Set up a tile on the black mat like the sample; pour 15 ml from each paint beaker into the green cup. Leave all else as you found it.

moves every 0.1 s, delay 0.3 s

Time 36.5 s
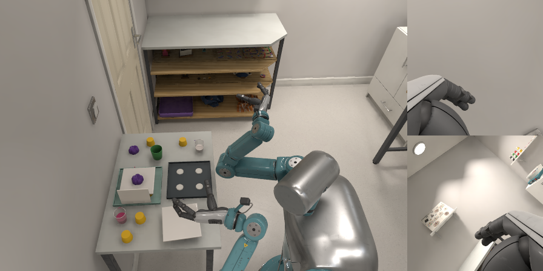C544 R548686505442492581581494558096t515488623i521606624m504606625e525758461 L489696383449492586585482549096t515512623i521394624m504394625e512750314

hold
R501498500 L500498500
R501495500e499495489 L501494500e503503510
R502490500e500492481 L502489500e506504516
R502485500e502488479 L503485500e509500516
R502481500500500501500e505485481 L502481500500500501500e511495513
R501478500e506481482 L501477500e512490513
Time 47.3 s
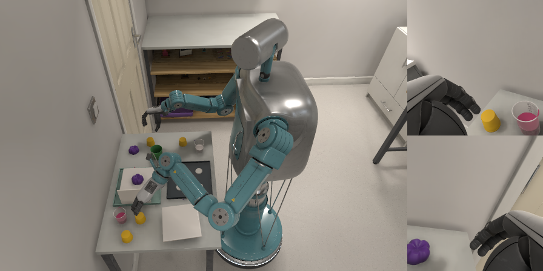C544 R430756526475594475413490549057t515511624i521583625m504583625e525744553 L436751408465594506542510590057t515489624i521417625m504417625e515723378

R500506500 L500506500
R501513499e504501503 L500513499
R501522496500499500500 L501521498
R499529495 L501525498
R497530493 L500523499
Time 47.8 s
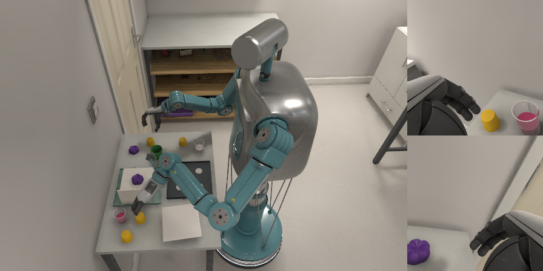C544 R430757526475593475413490549057t515511624i521583625m504583625e525744553 L436752408465594506542510590057t515489624i521417625m504417625e516724378

R495528493 L500516499
R494524494 L500509499
R495519495t500503500i500497500m500498500 L500503500
R496512496t500505500i500495500m500495500e497499500
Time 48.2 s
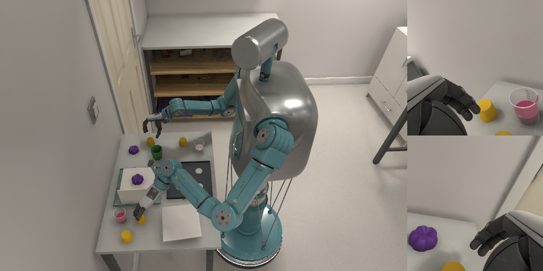C544 R430768524475593475413490548057t515511624i521583625m504583625e528745553 L436761407465594506542510590057t515489624i521417625m504417625e518727379

R498508498t500505500i500495500e496498504
R499504500t500504500i500495500m500495500
Rt500504500i500495500m500496500
Rt500504500i500495500m500496500
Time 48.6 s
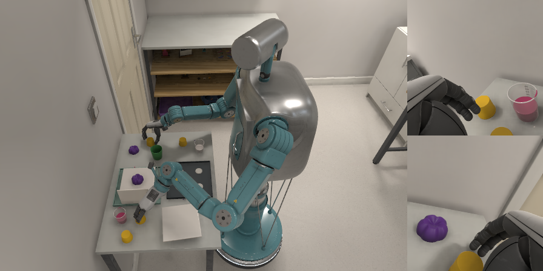C544 R427777521475593474413490548053t515513624i521580625m504581625e528745551 L436764407465594506542510590057t515489624i521417625m504417625e519727379

Rt500504500i500495500m500496500
R500500500t500504500i500495500m500496500
Rt500504500i500495500m500496500
Rt500499500i500499500m500496500
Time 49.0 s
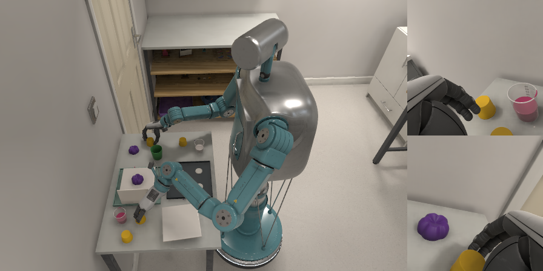C544 R427778521475593475413490548042t515518624i521574625m504576625e527745551 L436763407465594506542510590057t515489624i521417625m504417625e519727379

Rm500496501
Rm500496501
R500496500t500504500i500497500m500501500
R500489500500499499500t500509499i500495499m500500499
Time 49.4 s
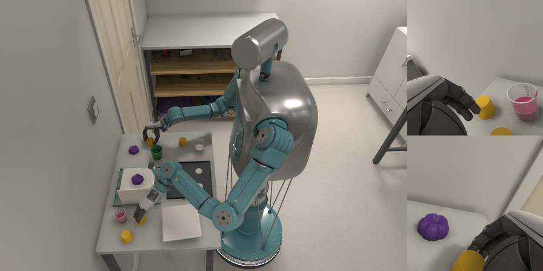C544 R427778521475593475413490548037t515519625i521571626m504571625e527745551 L436763407465594506542510590057t515489624i521417625m504417625e519727379

R499477500500496500500t500510499i500494499
R500467500500492500500m500498499
R505463495500488500500t501509499i500494499m500497499
R511465488499485500500
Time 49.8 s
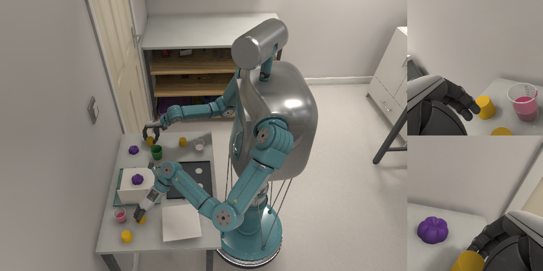C544 R427774521476594474412490547035t515520625i521570626m504570625e527745552 L436763407465594506542510590057t515489624i521417625m504417625e519727379

R520476478500482500500t501509498m500497499
R528487469500481499500t501510498i499493498e505498511
R534495463500481499500t501511498i499492498m500496499e508501507
R536499460500482500500e510503503
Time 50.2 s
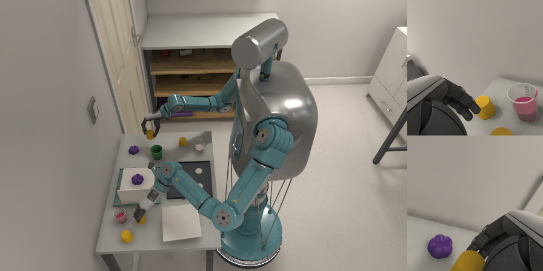C544 R431760517480593470405490530034t515521625i522570626m504570625e524743557 L436763407465594506542510590057t515489624i521417625m504417625e519727379

R536500458499482500500
R537500458499481500500t501510498m500497499
R537500459500481499500t501509499i500494499
R537500459500482499500t501508499
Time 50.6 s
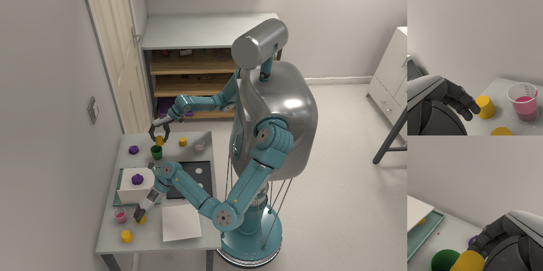C544 R445758502489594466401490503034t515521625i521569625m504570625e527743560 L436764407465594506542510590057t515489624i521417625m504417625e519727379

R536500459499482500500m500498500
R536501459499481500500t500509499
R536505459500481500500
R535509460500481500500
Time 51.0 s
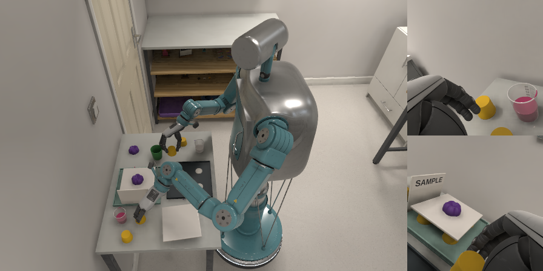C544 R462758484499594465403490477034t515520625i521569626m504569625e530744558 L436763407465594506542510590057t515489624i521417625m504417625e519727379

R535515461500482499500
R534518461500482499500
R531519464500483500500
R528517468499485500500t501510498m501497499
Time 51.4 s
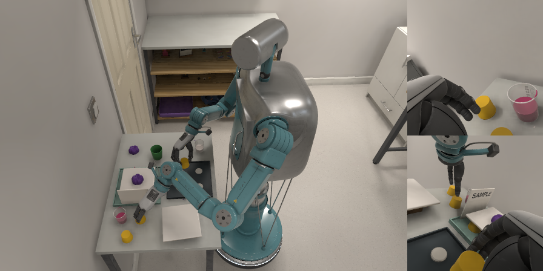C544 R478760467509594466413490451034t515520625i521569626m504570625e531746553 L436763407465594506542510590057t515489624i521417625m504417625e519727379

R521513477499489500500t501511498i499493499
R513508485499492500500t501510498
R506503493i499493498
hold
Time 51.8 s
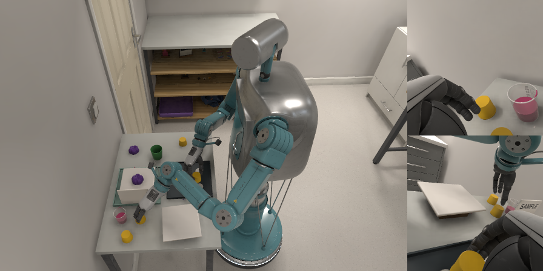C544 R491768453517593468427490432034t515521625i521569626m504570625e531747548 L436763407465594506542510590057t515489624i521417625m504417625e519727379

R500500500m500497499
Rt501509498i500494499
hold
R499503500501500499500
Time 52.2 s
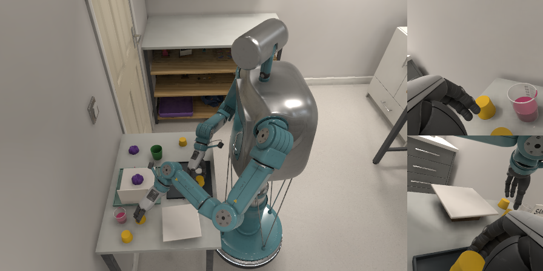C544 R493769450518593469431490429034t515520625i521569625m505570625e531747546 L436763407465594506542510590057t515489624i521417625m504417625e519727379

R499506500
R499509499
R500512499501500499500
R500512499
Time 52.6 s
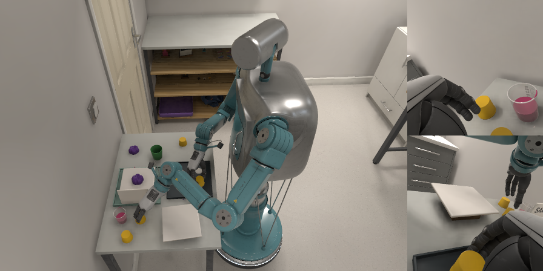C544 R493770450519593470431491429034t515520624i521569626m504570625e531747546 L436763407465594506542510590057t515489624i521417625m504417625e519727379

R499510499
R499507500
R500504500t501506499i500496499m500498499
Rt500502500i500499500m500499500
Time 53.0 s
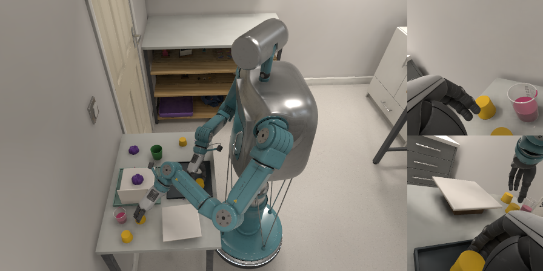C544 R493775450520593471430492429034t515520624i521569626m504570625e531747545 L436763407465594506542510590057t515489624i521417625m504417625e519727379

R500500500t500499500i500501500m500501500
Rt500499500i500502500m500502500
Rt500498500i500502500m500502500
Rt500498500i500503500m500503500
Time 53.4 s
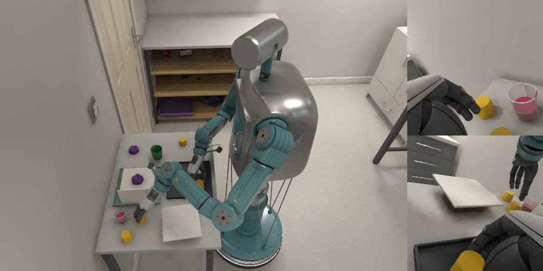C544 R493776450520593470430492429036t515519625i521570626m504570625e532747545 L436763407465594506542510590057t515489624i521417625m504417625e519727379

Rt500495500i500507500m500507500
Rt500494500i500509500m500508500
Rt500496500i500506500
Rt500499500
R500499501 L500501500
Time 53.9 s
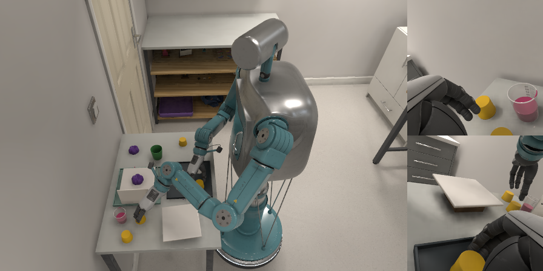C544 R493776450520593470430492429045t515515625i522576626m504576625e532747545 L436763407465594506542510590057t515489624i521417625m504417625e519727379

R499495502 L498505500
R498490504t500498500i500502500m500502500 L496511501
R496483508500499500500i500503500m500503500 L494518501
R494478513501498501500 L492522502499500500500
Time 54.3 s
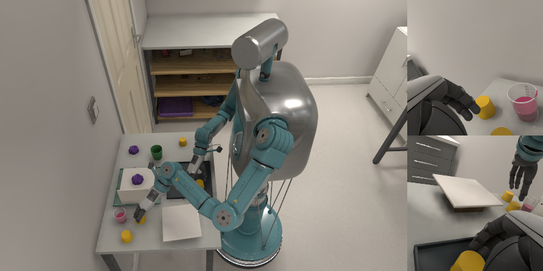C544 R493776450520593471430492429052t515513625i522580626m504580625e532747546 L436764407465594506542510590057t515489624i521417625m504417625e519727379

R493476520502495504500 L492523502
R493477527502492506500t500499500 L492521501t500497500i500503500m500503500
R492481534503490509500 L495516501t500495500i500505500m500505500e497501505
R492486537504489510500 L497510501t500495500i500505500m500505500
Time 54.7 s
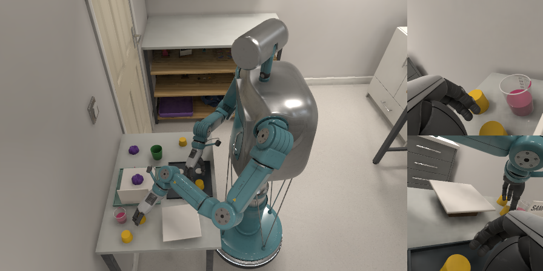C544 R491768454519594472432492427056t515511625i522583626m504583625e529746548 L433772408466594506542510590057t515489624i521417625m504417625e519729382

R493489535503488510500 L498504500t500495500i500505500m500505500
R495491531503489508500 L499501500t500496500i500505500m500505500
R496493523502493506500 Lt500496500i500505500m500505500
R497495514501496504500 Lt500496500i500505500m500505500
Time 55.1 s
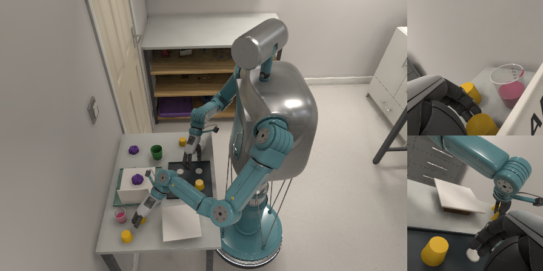C544 R487761469510597478445487417057t515511625i522583626m504583625e523741560 L431778408465594505542510590048t515485624i521422625m504421625e518730385

R499498506 Lt500496500i500505500m500505500
R500500502501499500500 Lt500496500i500505500m500505500
Lt500501500i500500499m500505500
Lt500499500i500502500m500501500
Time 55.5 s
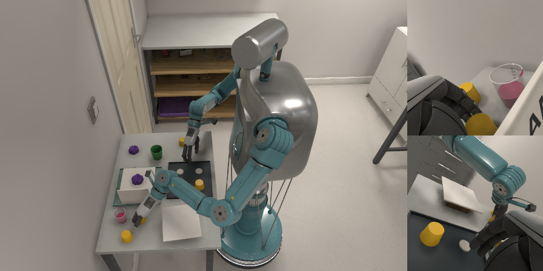C544 R485758477504598481455485412057t515511625i522583626m504583625e522736571 L431778408465594505542510590038t515480624i521428625m504428625e517730385

L500499500t500494499i500504499
R499501504500499501500 L500496500t500488498i500507499m500501499
R498501510501497503500 L500490500500501500500t500491498i500505499
R496502520502494506500 L500478500500503500500t501491499i500506499m500503499
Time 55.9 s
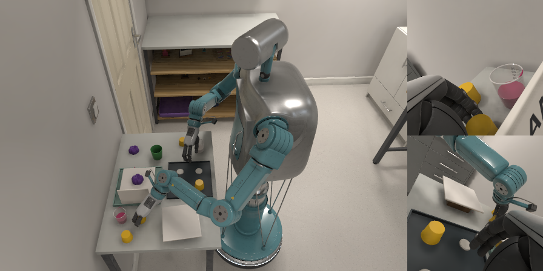C544 R485758478504598482455485412057t515511625i522583626m504583625e521736571 L431778408465594506542510590037t515481625i521429625m504430626e517730385

R495503528502491508500 L500466500500505500500
R494504536503489509500 L500455499500508500500
R493505540504487510500 L500450500500510499500i499506499e495481480
R492505541504487511500 L502450503500512499500t501490498e495479480
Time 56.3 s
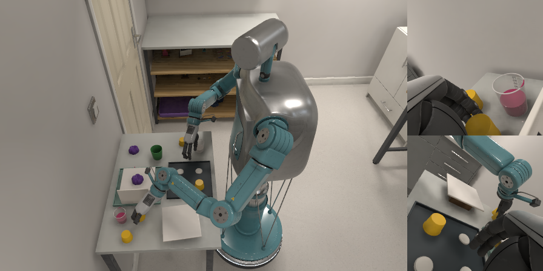C544 R484759484499599483462484409057t515511625i522583626m504583625e522733575 L431771408465594507545510589035t515479624i522430625m504430625e517729384

R492505542504487511500 L507455507500512500500t501489498i499507499m500503499e498483483
R493505542504487511500 L516467515501512500500
R493505541504487511500 L525480524500513500500i500508498
R493505538504488510500 L532491532500513500500m500504499
